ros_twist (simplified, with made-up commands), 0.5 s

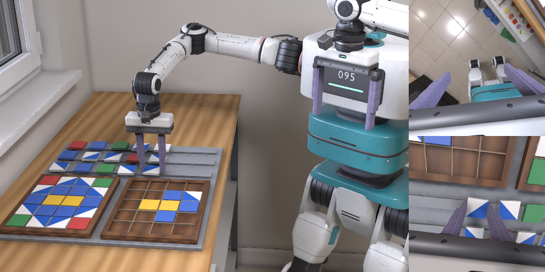R 451 -435 35, 0 -1 -100, 56 -83 0, 47. L 295 79 283, 0 0 -100, 0 -100 0, 128. Base. Camera 1394 681 787, -66 -63 -41, -68 73 -2

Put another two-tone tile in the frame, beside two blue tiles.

right_twist: {linear: {x: 0.046, y: 0.102, z: 0.056}, angular: {x: 0.00, y: 0.00, z: 0.02}}
right_gripper: {position: 0.042}
left_twist: {linear: {x: 0.000, y: 0.000, z: 0.000}, angular: {x: 0.00, y: 0.00, z: 0.00}}
left_gripper: {position: 0.128}
cmd_vel: {linear: {x: 0.000, y: 0.000}, angular: {z: 0.000}}
